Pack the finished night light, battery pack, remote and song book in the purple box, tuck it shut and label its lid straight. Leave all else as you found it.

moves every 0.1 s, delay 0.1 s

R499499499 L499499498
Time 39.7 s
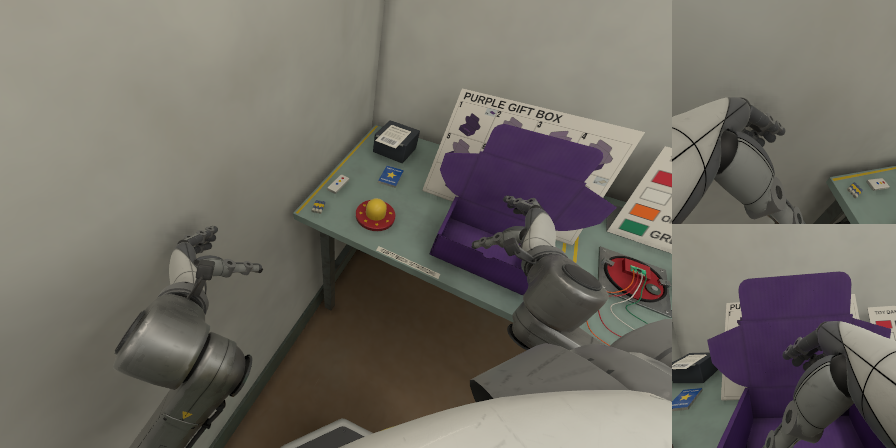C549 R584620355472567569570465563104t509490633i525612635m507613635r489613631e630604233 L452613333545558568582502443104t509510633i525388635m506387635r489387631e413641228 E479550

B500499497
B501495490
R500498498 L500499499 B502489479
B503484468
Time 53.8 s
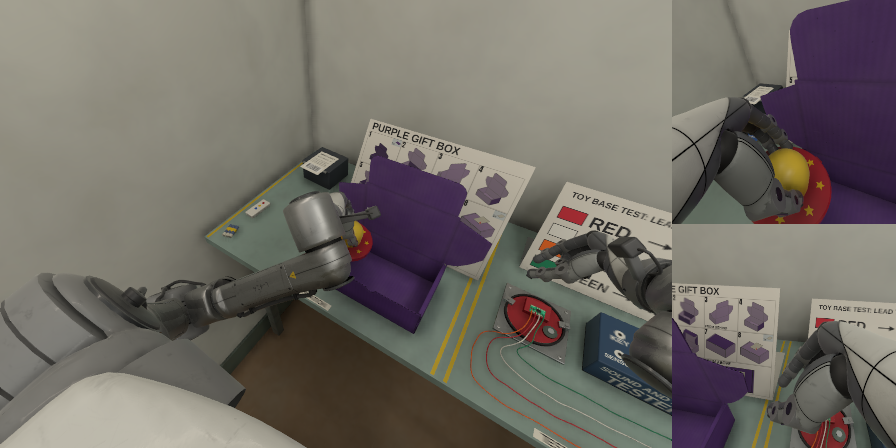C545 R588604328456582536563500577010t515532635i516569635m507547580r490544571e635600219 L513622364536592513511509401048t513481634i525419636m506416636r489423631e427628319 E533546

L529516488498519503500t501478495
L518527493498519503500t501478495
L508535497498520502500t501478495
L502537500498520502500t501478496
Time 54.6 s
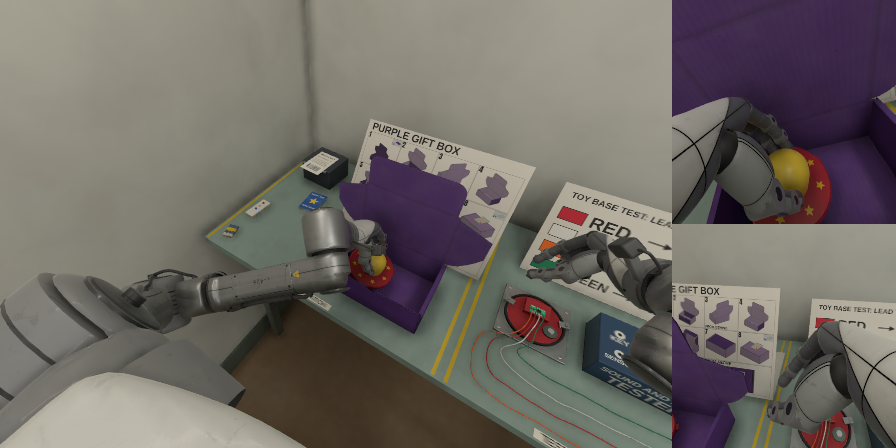C545 R588604328456582536563500577010t515532635i516569635m507547580r490544571e635600219 L523642360528596492460504408047t513481634i525419636m506416636r489423631e417623321 E533546

L499512502498514502500t501478495
L496508503499507501500t501478495i498513497
L493506504t501478496
L492506504t501478496
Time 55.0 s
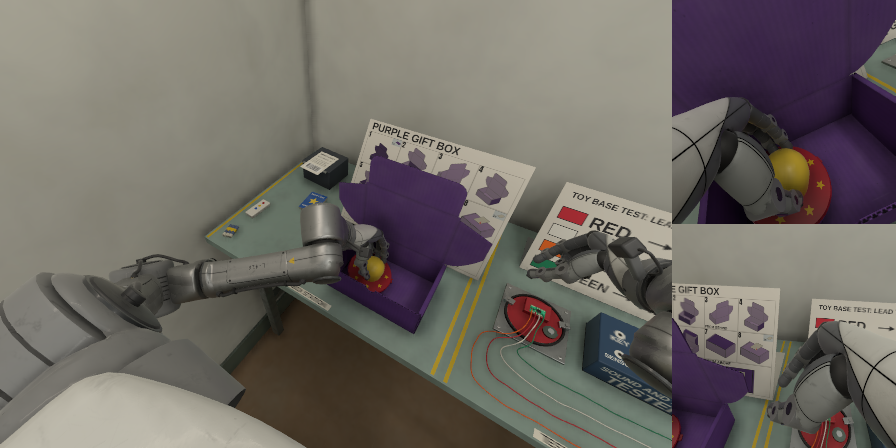C545 R588604328456582536563500577010t515532635i516569635m507547580r490544571e635600219 L523648360522596484444500417047t513481634i525419636m506416636r489423631e413617324 E533546

L494506503t500489498i499506499m500504499
L497505501t500499500i500500501m500499500
Lt500501500i500499500r500499500
Li500499500m500499500r500498500
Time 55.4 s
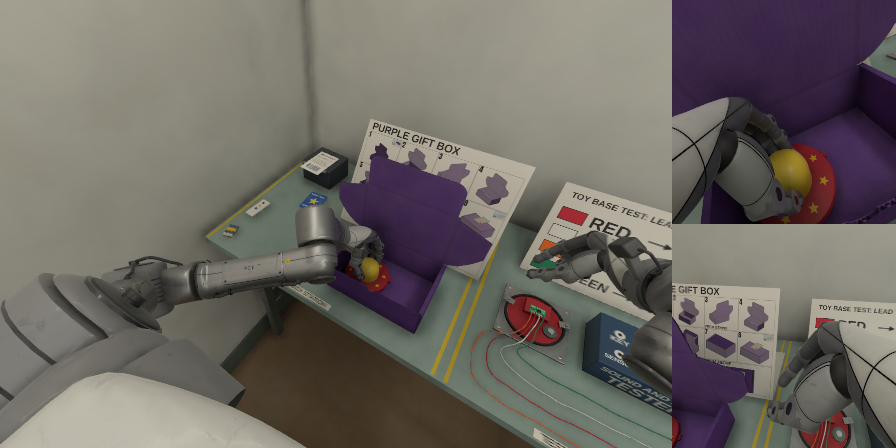C545 R588604328456582536563500577010t515532635i516569635m507547580r490544571e635600219 L521651362523596484444500417049t513482634i525419635m506415636r489423631e411617323 E533546

Lt500501500i500499500m500499500
Lt500501500i500498500m500499500r500498500
Lt499505500i500495500m500495500r500495500
Lt499507500i500492500m500493500r500488500
Li500493500r500488500
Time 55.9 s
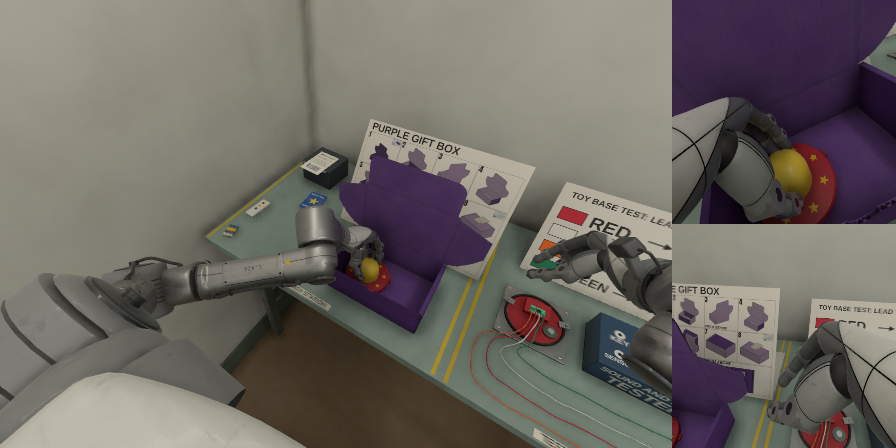C545 R588604328456582536563500577010t515532635i516569635m507547580r490544571e635600219 L521651362523596484444500417057t513486634i525414636m506411636r489418631e411617323 E533546

Lm500498500
L500496499500499499500
L499483499501493498500
L499468498501486497500t501496500i500502500m500502500r500502500
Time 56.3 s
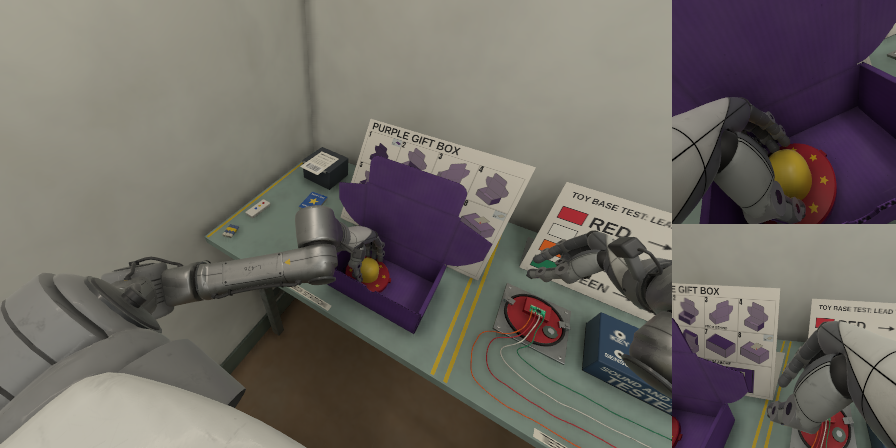C545 R588604328456582536563500577010t515532635i516569635m507547580r490544571e635600219 L521651362523596485444500417066t512490634i525409636m506408636r489408631e411618323 E533546

L498457498501483496500t501493500i500505500m500506500r500506500
L495454500501482496500t502490500i500509500m500509500r500509500
L483461507501482496500t501496500i500505500m500505500r500505500e501498503
L470471513501482496500t501497500i500505500m500506500r500505500
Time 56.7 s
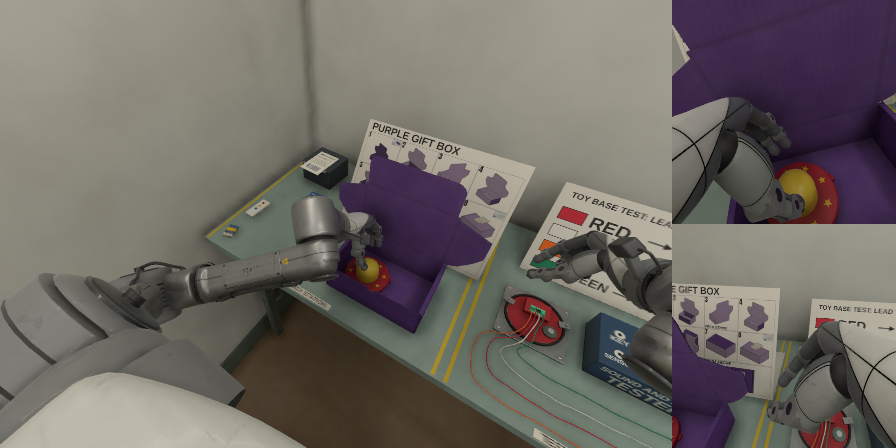C545 R588604328456582536563500577010t515532635i516569635m507547580r490544571e635600220 L519633363532595493467504406051t513482634i525415636m506415636r489415631e413620322 E533546

L461482517501482497500t499500500i500501500m500501500r500503500
L458489518501482497500t500494499i499505499m500503499
L457495517502481497500t500499500i500502500m500502500
L456498515502481496500t500499500m500501500
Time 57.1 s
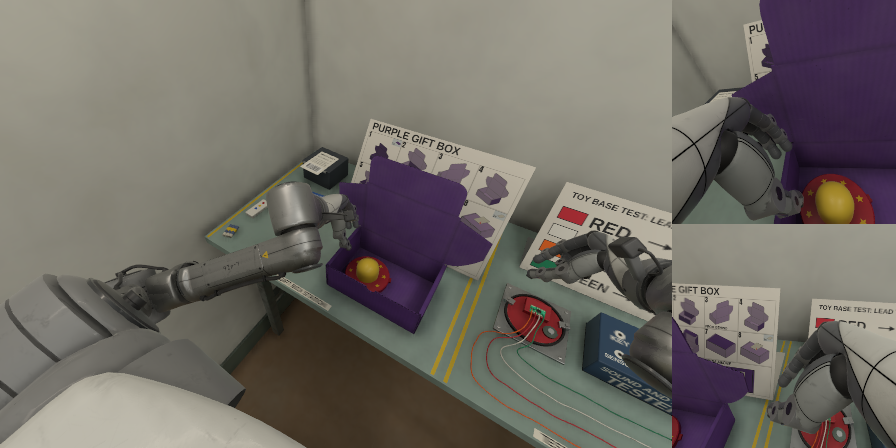C545 R588604328456582536563500577010t515532635i516569635m507547580r490544571e635600219 L506627369537593501488506401047t513481634i525418635m506418636r489418631e407619318 E533546

L455501512502481496500t500493499i500505499m500503499e480502474
L455503511502481497500t500500501i499500500m500500499
L455505510502481497500t500501500i500499500m500499500
L455506509501481497500m500499501
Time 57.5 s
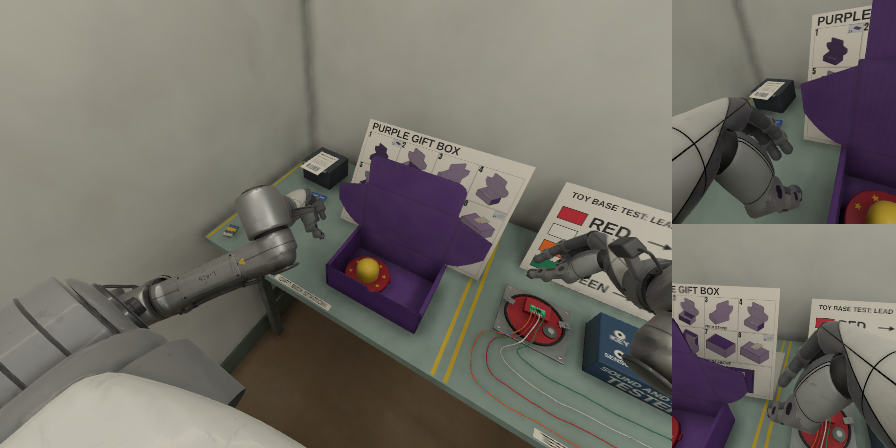C545 R588604328456582536563500577010t515532635i516569635m507547580r490544571e635600219 L488627376540591514515508402038t514476634i525422635m506420635r489418631e399620307 E533546

L455507508501481497500
L456508507502481497500e492505474
L456509507502480497500e493505475
L455509507501480497500
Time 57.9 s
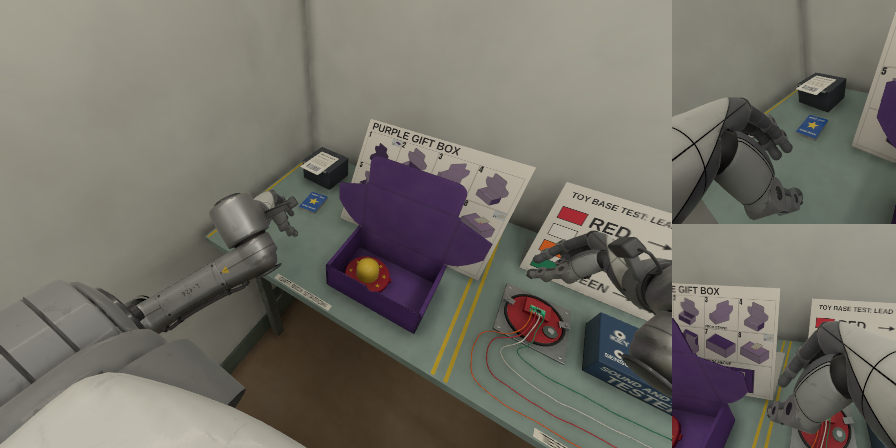C545 R588604328456582536563500577010t515532635i516569635m507547580r490544571e635600220 L468630381539588527544508410044t514479634i525420635m506419635r489418631e394623293 E533546

L455509506501481497500
L455511506501481497500
L455512506501481498500e501506480
L455513505501481497500e502505483
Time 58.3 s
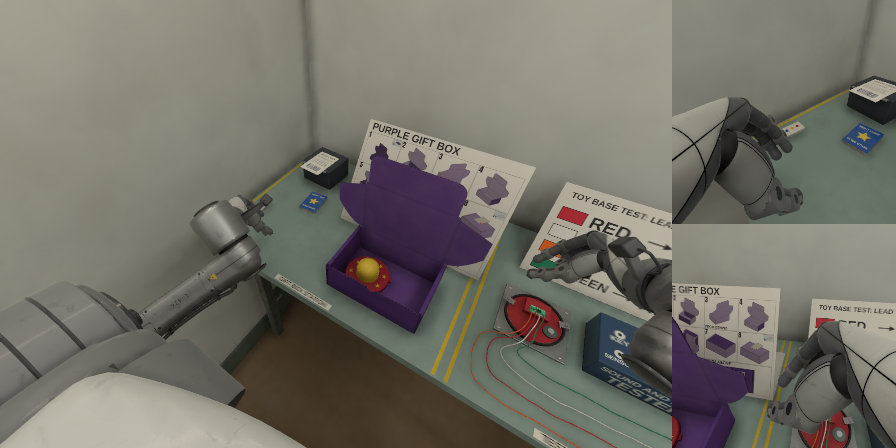C545 R588604328456582536563500577010t515532635i516569635m507547580r490544571e635600220 L452634384536586537564506423044t514479634i525420635m506419635r489418631e393625285 E533546

L455514504501481497500e503506483
L455517504501481497500e505508484
L455519504501481498500e507507486
L459521506501481498500e510509491
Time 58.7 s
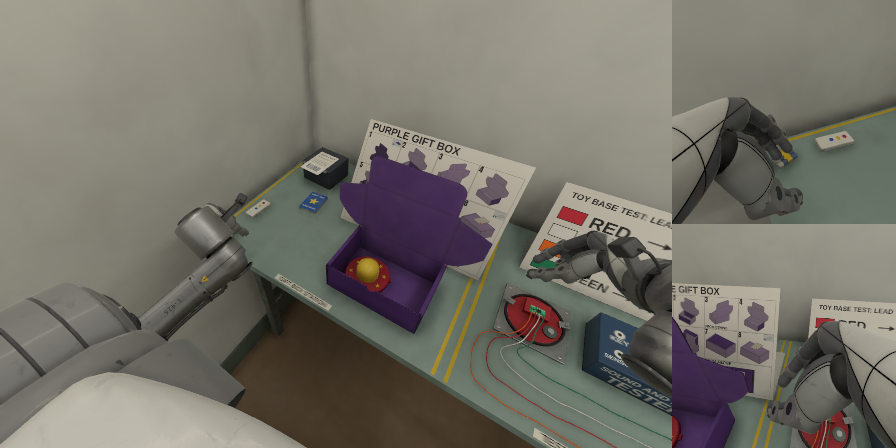C545 R588604328456582536563500577010t515532635i516569635m507547580r490544571e635600220 L431641387528584547583503445044t514479634i525420635m506419635r489418631e394627276 E533546

L473523511501482497500e519513503
L488522515501484497500e524515513
L497513511501489499500
hold
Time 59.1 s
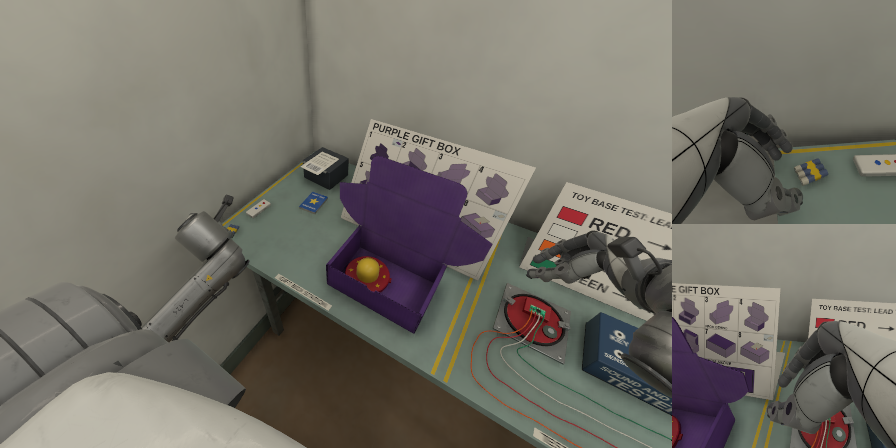C545 R588604328456582536563500577010t515532635i516569635m507547580r490544571e635600220 L421650392520582553594499465044t514479634i525420635m506419636r489418631e402632278 E533546

hold
L500498498500500500500
L500499499
Li500499500
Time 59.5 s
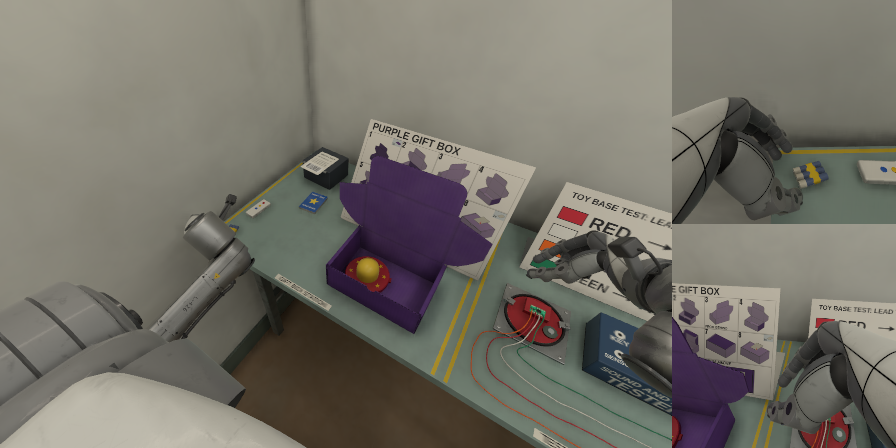C545 R588604328456582536563500577010t515532635i516569635m507547580r490544571e635600220 L421650392519582554594500467044t514479634i525420635m506419636r489418631e402632279 E533546

Lt499504501i499494501m500506497r500502499
Lt498514502i497487502m499522484r499517492
Lt496523501i494476501m499529466r499533474
Lt496524499i494478499m500525453r500533454
